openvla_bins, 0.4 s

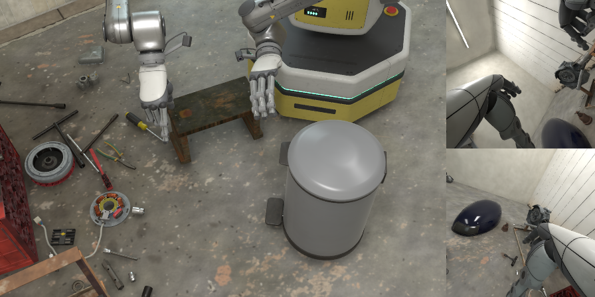R -133 -68 1346, 19 68 71, -11 74 -67, 73, tips 9 -10 133, 16 112 134, 6 47 80, -11 43 71. L 102 -85 1303, 15 99 4, 28 -8 96, 104, tips 9 10 133, 25 -111 135, 7 -113 136, -11 -113 132. Camera 1510, -5 -58 -81

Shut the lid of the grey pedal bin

128 128 128 128 128 128 181 128 128 128 128 128 128 128 128 128 128 128 128 125 114 108 128 128 128 255 128 128 128 128 128 128 128 128 128 128 128 128
